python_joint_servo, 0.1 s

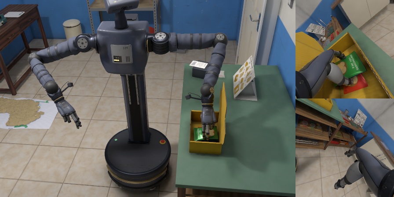R joints 24 74 -39 122 80 -45 -14, 433 -247 917, 5 7 -100, 62 78 9, 96, tips 15 -12 123, 23 106 124, 6 106 126, -10 40 66, -22 39 60. L joints 77 98 -110 114 45 -28 45, 409 484 867, 2 4 -100, -100 -3 -2, 79, tips 15 -3 125, 24 -93 126, 5 -101 126, -10 -42 57, -22 -41 52. Torso joints 720. Base. Camera 1599 384 1987, -79 -13 -60, -12 99 -6
right.servo_j([0.418, 1.295, -0.689, 2.130, 1.391, -0.778, -0.252])
right.gripper.move(0.096)
right.move_thumb(0.015, -0.012, 0.123)
right.move_index(0.023, 0.106, 0.124)
right.move_middle(0.006, 0.106, 0.126)
right.move_ring(-0.010, 0.040, 0.066)
right.move_little(-0.022, 0.039, 0.060)
left.servo_j([1.341, 1.707, -1.912, 1.982, 0.777, -0.481, 0.786])
left.gripper.move(0.079)
left.move_thumb(0.015, -0.003, 0.125)
left.move_index(0.024, -0.093, 0.126)
left.move_middle(0.005, -0.101, 0.126)
left.move_ring(-0.010, -0.042, 0.057)
left.move_little(-0.022, -0.041, 0.052)
torso.move(0.720)
base.move(0.000, 0.000, 0.000)

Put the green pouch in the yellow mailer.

right.servo_j([0.418, 1.296, -0.689, 2.131, 1.392, -0.778, -0.252])
right.gripper.move(0.095)
right.move_little(-0.021, 0.039, 0.060)
left.servo_j([1.339, 1.705, -1.916, 1.981, 0.773, -0.484, 0.789])
left.gripper.move(0.096)
left.move_thumb(0.015, 0.011, 0.123)
left.move_index(0.024, -0.103, 0.125)
left.move_middle(0.006, -0.105, 0.125)
left.move_ring(-0.010, -0.041, 0.063)
left.move_little(-0.021, -0.040, 0.058)
